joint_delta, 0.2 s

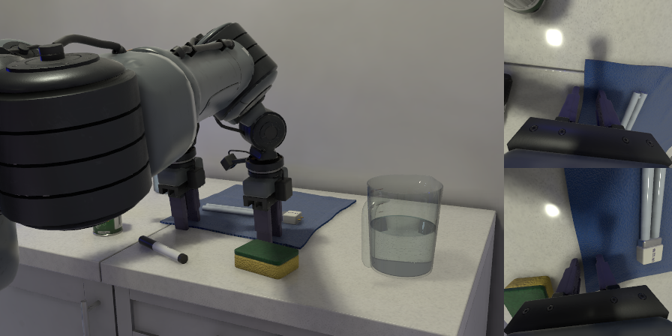R joints 97 -6 -132 35 -64 34 -130, 684 -93 15, 10 0 -99, 99 -3 10, 31. L joints 94 -6 -125 27 -68 29 38, 693 98 15, 13 -1 -99, 99 -4 13, 32. Torso joints 352. Base. Camera -253 -539 398, 86 44 -24, 45 -89 -2

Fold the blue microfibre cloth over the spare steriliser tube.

R498501501501501497501494 L500513521522503472505494 B500500500
